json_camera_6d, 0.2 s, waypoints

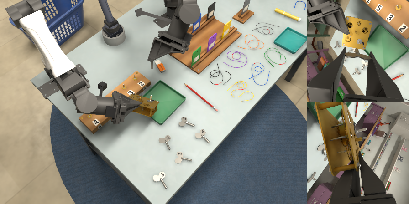R -52 6 910, 95 10 28, 20 -91 -36, 5. L -3 -146 887, -36 86 36, 26 -28 92, 43. Camera 898, -5 -53 -85
{"right": {"position": [-0.052, 0.006, 0.910], "rotation": [-0.225, -0.398, 0.889, 0.199, -0.912, -0.358], "gripper": 0.005}, "left": {"position": [-0.003, -0.146, 0.887], "rotation": [-0.899, -0.422, 0.121, 0.256, -0.281, 0.925], "gripper": 0.043}}

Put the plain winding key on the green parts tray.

{"right": {"position": [-0.058, 0.017, 0.902], "rotation": [-0.156, -0.435, 0.887, 0.209, -0.892, -0.400], "gripper": 0.000}, "left": {"position": [0.002, -0.135, 0.899], "rotation": [-0.888, -0.406, 0.215, 0.342, -0.271, 0.900], "gripper": 0.033}}
